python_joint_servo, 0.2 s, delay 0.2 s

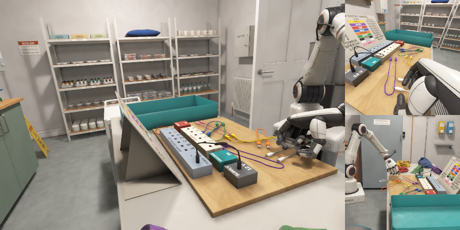R joints -39 20 110 -74 88 148, 568 152 55, 50 -11 -86, -17 -99 3, 15, tips 24 39 154, 25 88 157, 9 62 105, -14 57 94, -30 55 85. Torso joints 390. Base. Camera 1209 407 388, -53 -80 -29, -82 57 -6
arm.servo_j([-0.685, 0.343, 1.928, -1.289, 1.532, 2.581])
arm.gripper.move(0.015)
arm.move_thumb(0.024, 0.039, 0.154)
arm.move_index(0.025, 0.088, 0.157)
arm.move_middle(0.009, 0.062, 0.105)
arm.move_ring(-0.014, 0.057, 0.094)
arm.move_little(-0.030, 0.055, 0.085)
torso.move(0.390)
base.move(0.000, 0.000, 0.000)

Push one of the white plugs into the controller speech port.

arm.servo_j([-0.687, 0.344, 1.929, -1.293, 1.533, 2.582])
arm.gripper.move(0.008)
arm.move_thumb(0.025, 0.042, 0.154)
arm.move_index(0.026, 0.084, 0.156)
arm.move_middle(0.009, 0.062, 0.106)
arm.move_ring(-0.014, 0.058, 0.093)
arm.move_little(-0.030, 0.055, 0.084)
